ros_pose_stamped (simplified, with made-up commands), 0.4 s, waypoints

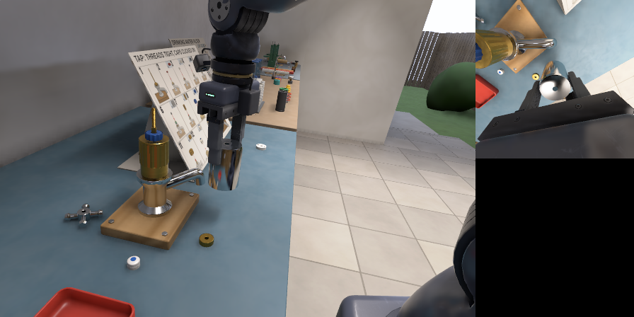R 325 -287 995, -1 0 -100, -57 -82 0, 55. Camera 353 172 1194, -10 -90 -42, -99 6 11
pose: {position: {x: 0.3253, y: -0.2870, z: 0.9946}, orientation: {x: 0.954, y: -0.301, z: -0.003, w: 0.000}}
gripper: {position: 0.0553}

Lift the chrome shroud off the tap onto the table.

pose: {position: {x: 0.3236, y: -0.2864, z: 0.9282}, orientation: {x: 0.954, y: -0.300, z: -0.002, w: 0.001}}
gripper: {position: 0.0454}
